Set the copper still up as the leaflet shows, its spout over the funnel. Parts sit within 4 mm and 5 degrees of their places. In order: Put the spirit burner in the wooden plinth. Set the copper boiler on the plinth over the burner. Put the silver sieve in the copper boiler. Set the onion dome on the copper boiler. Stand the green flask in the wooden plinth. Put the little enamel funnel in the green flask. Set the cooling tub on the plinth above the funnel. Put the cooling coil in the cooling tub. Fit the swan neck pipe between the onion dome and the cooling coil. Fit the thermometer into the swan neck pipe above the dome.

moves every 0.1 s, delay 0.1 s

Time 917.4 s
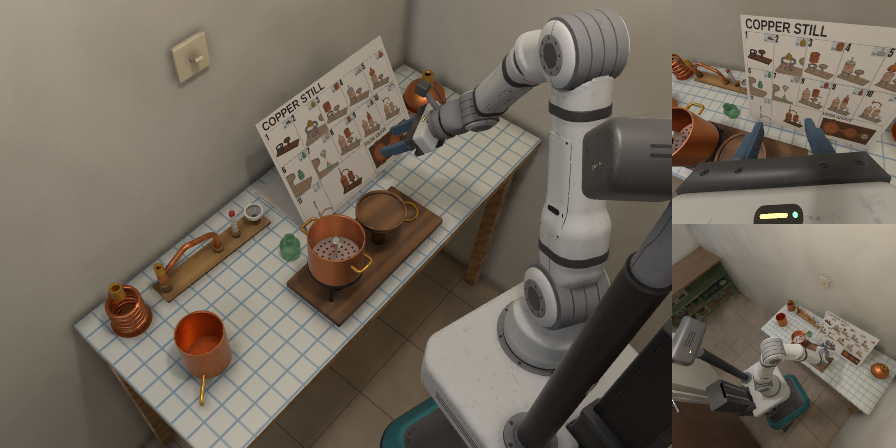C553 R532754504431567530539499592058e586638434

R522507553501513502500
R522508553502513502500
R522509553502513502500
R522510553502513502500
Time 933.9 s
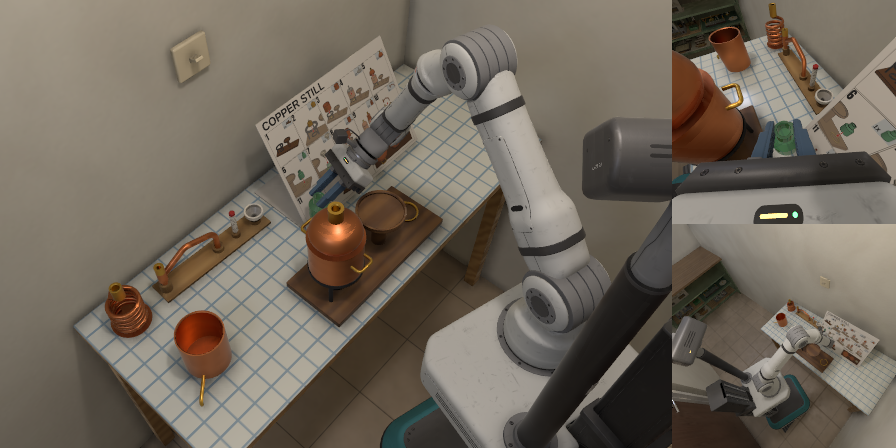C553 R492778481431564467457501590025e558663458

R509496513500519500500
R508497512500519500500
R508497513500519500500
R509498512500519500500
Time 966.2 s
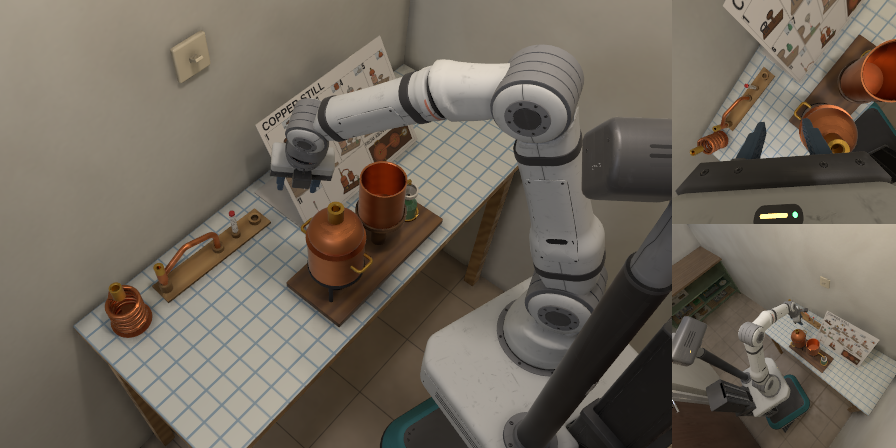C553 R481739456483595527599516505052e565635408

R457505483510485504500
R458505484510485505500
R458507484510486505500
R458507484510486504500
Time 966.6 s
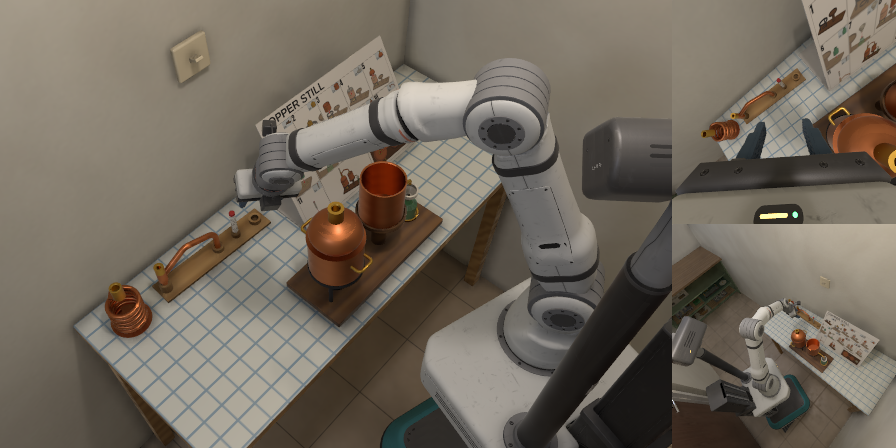C553 R462741449471589536594519529052e556639406

R459508484511485504500
R459508484511485504500
R458510483510485504500
R456511483510486505500
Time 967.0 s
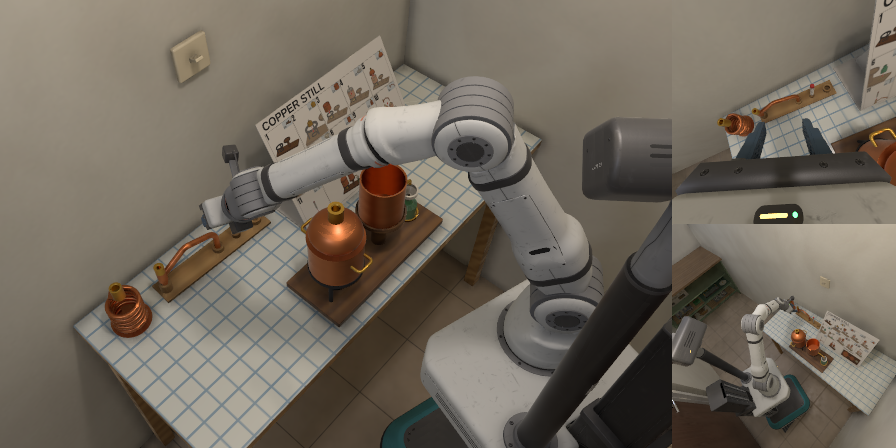C553 R445745442458581542584517552052e546644403

R456512483510486505500
R456513483511485504500
R454515482511485504500
R453518482510486504500
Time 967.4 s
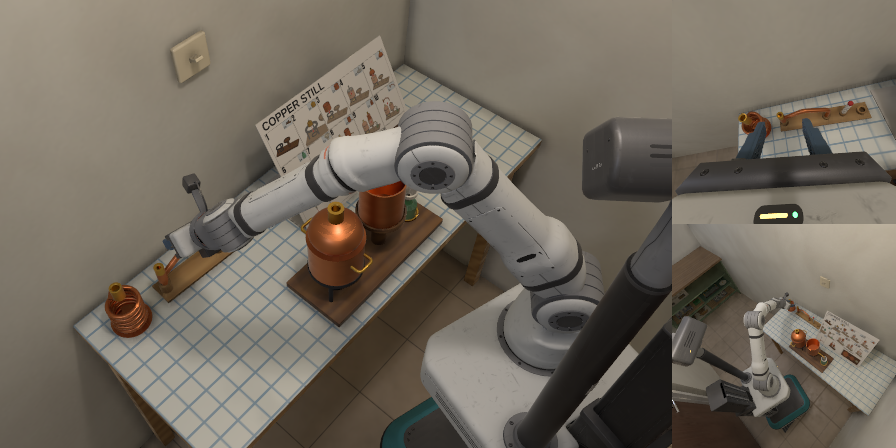C553 R426750435444571543570512571052e534652401

R453520482510486504500
R454522484509487504500
R456525485508489504500
R461527488507491503500
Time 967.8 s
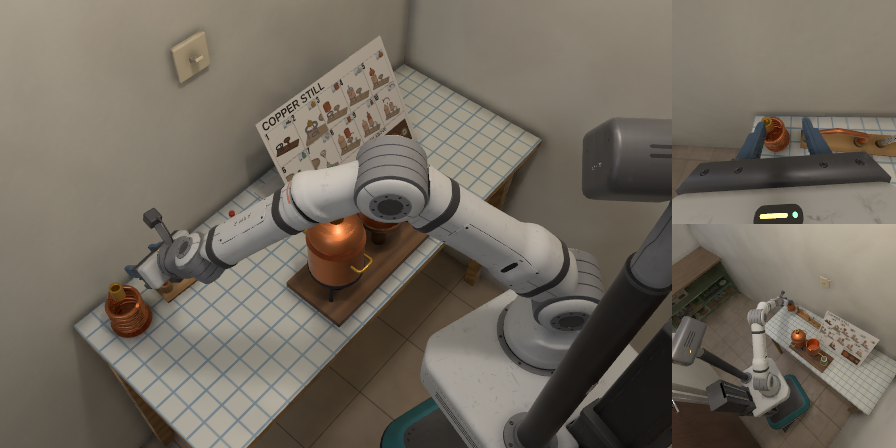C553 R406760427433563540554504584052e521665399

R467529491505493503500
R476528496503495502500
R485524500
R493514502
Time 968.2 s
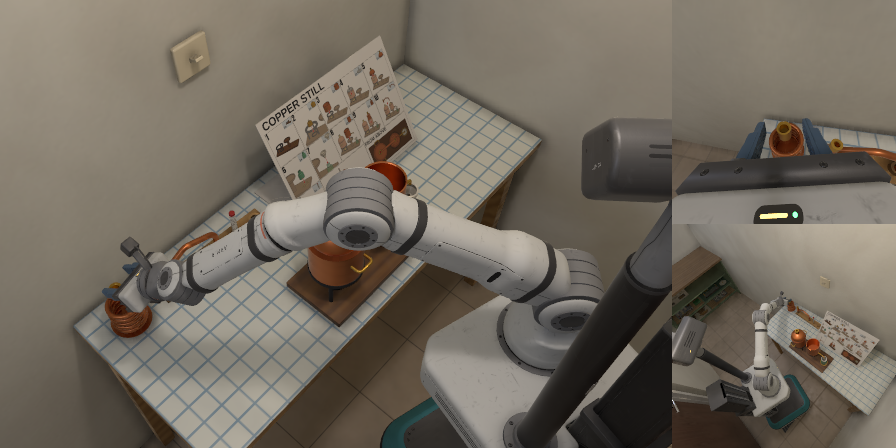C553 R393772424428558537546500589052e510680397

hold
hold
hold
R497507502
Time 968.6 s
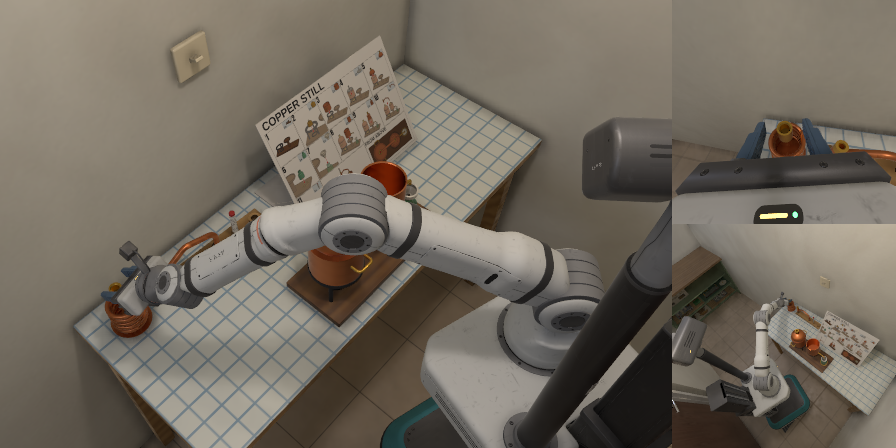C553 R392774424428558537546500589052e509684398

R493514503
R491518504
R492518504500500501485
R494515504
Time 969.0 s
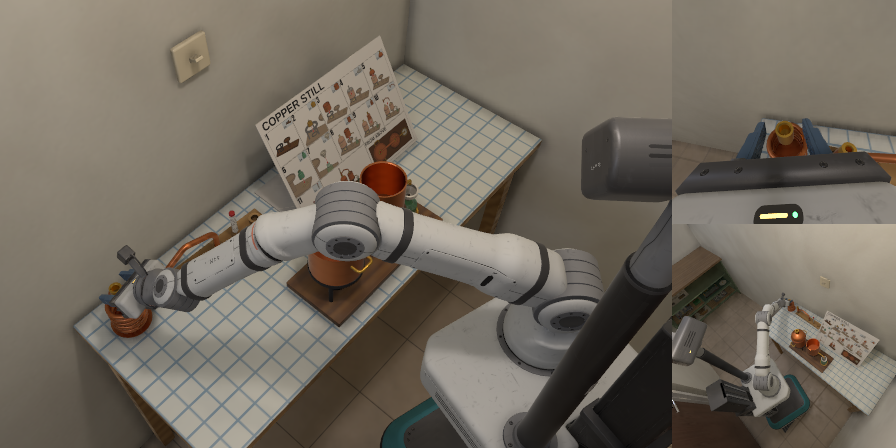C553 R390779425428558537546500589052e506688398

R494512503
R497506502
hold
hold
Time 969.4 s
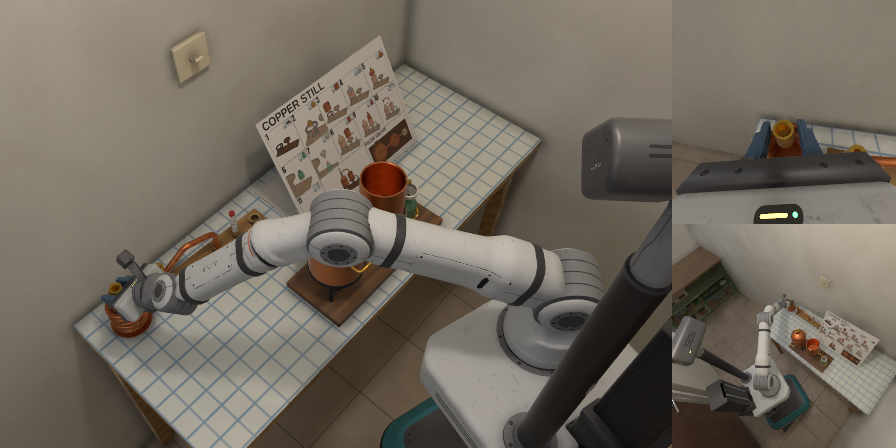C553 R387785426427558537546501589037e504694399

R500500500500500500482
hold
hold
hold
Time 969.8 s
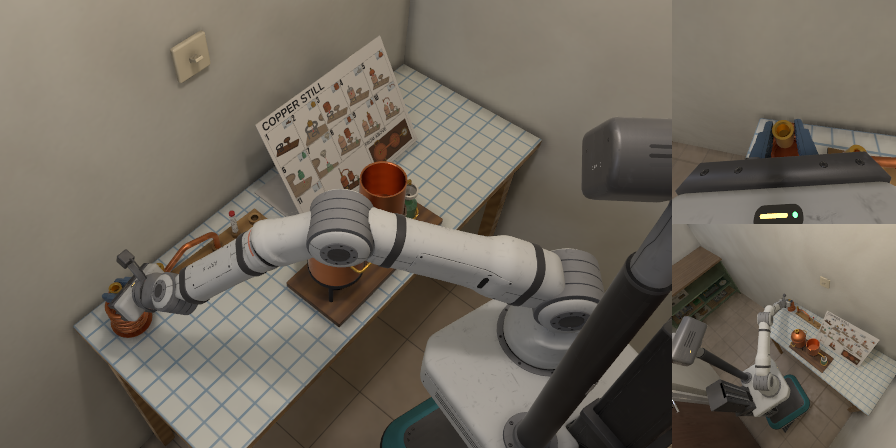C553 R387784426427557537546501589025e504694399

hold
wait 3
R500491500
R501481500
R502469501500501500500
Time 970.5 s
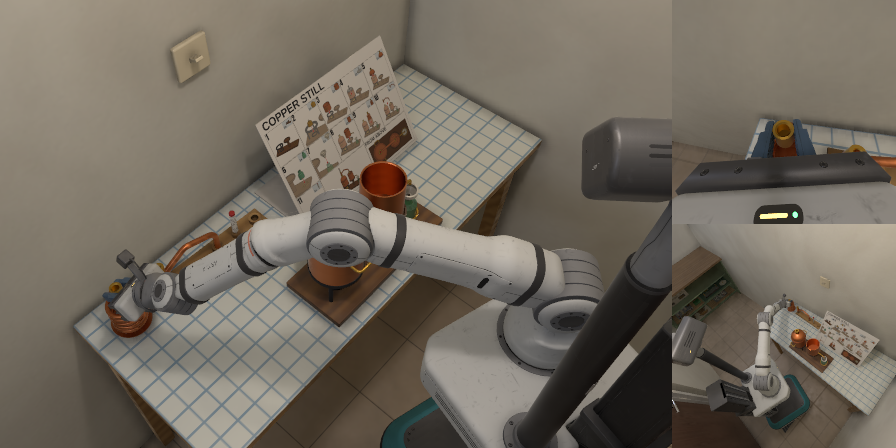C553 R388784426427558537546501589025e504693399

R505462502501503500500
R510457504501506500500
R516454506500508500500
R521452509500510500500
